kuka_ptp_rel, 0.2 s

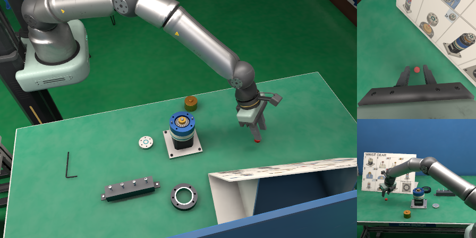R joints 36 64 -3 56 0 33 6, 657 -490 52, 33 -31 -89, -69 -73 0, 35. Torso joints 522. Camera 291 -962 827, 13 60 -79, 97 -23 -2

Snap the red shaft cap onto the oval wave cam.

PTP_REL {A1 -0.06, A2 0.16, A3 -0.07, A4 -0.34, A5 -0.01, A6 0.34, A7 0.10}
